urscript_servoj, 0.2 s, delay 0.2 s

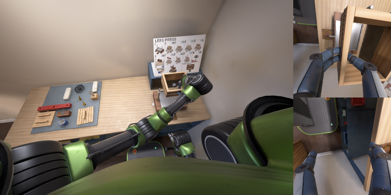R joints -7 -52 135 3 -108 7, 129 -214 863, 25 0 -97, 97 0 25, 126, tips 0 -75 146, 12 74 147, -12 74 147. L joints -64 39 85 -43 -95 -132, 435 -293 1115, 15 1 -99, 99 -1 15, 6, tips 0 13 145, 12 -10 146, -12 -10 146. Torso joints 697. Base. Head -9 60. Camera 97 -13 1686, 49 -7 -87, -15 -99 0
servoj([-0.1205, -0.9080, 2.3523, 0.0552, -1.8886, 0.1222]) # right
rq_move(0) # right
set_thumb([0.000, -0.075, 0.146]) # right
set_index([0.012, 0.074, 0.147]) # right
set_middle([-0.012, 0.074, 0.147]) # right
servoj([-1.1152, 0.6732, 1.4806, -0.7425, -1.6551, -2.2993]) # left
rq_move(243) # left
set_thumb([0.000, 0.013, 0.145]) # left
set_index([0.012, -0.010, 0.146]) # left
set_middle([-0.012, -0.010, 0.146]) # left
set_torso([0.697])
set_base([0.000, 0.000, 0.0000])
set_head([-0.1485, 1.0494])

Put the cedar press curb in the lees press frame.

servoj([-0.1209, -0.9084, 2.3520, 0.0554, -1.8876, 0.1223]) # right
servoj([-1.1210, 0.5585, 1.3313, -0.7635, -1.4540, -2.1140]) # left
rq_move(255) # left
set_thumb([0.000, -0.018, 0.125]) # left
set_index([0.012, 0.013, 0.135]) # left
set_middle([-0.012, 0.012, 0.136]) # left
set_base([0.000, 0.000, -0.0001])
